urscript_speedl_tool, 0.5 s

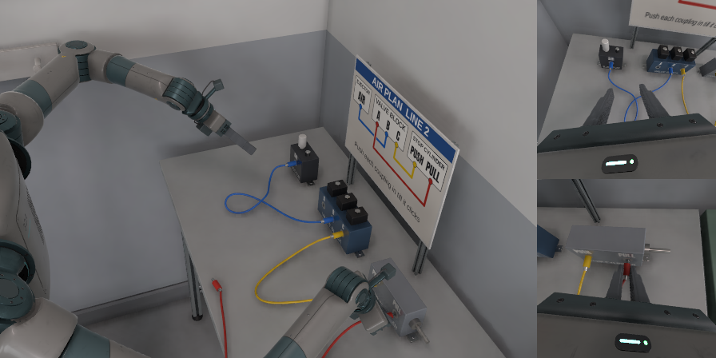R 288 1059 772, 48 81 34, 34 18 -92, 14. L -58 915 1261, 64 75 16, 46 -21 -86, 60. Base. Camera 1118, 1 64 77, 100 -1 0

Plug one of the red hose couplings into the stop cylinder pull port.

speedl(in_tool([0.022, 0.000, 0.014, 0.00, 0.00, 0.00]), a=5) # right
rq_move(255) # right
speedl(in_tool([0.000, 0.000, -0.001, 0.00, 0.00, 0.00]), a=5) # left
rq_move(135) # left
set_base([-0.001, 0.000, -0.001])
